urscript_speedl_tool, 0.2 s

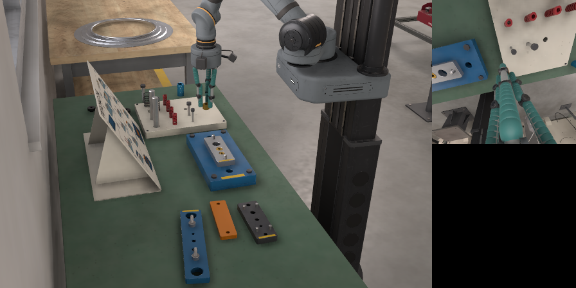R -29 768 1682, 0 100 0, -73 0 69, 23. Base. Camera 879, 0 48 88, 100 -1 0

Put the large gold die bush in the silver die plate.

speedl(in_tool([0.138, -0.185, -0.005, 0.00, 0.00, 0.00]), a=5)
rq_move(220)
set_base([0.000, 0.000, 0.00])
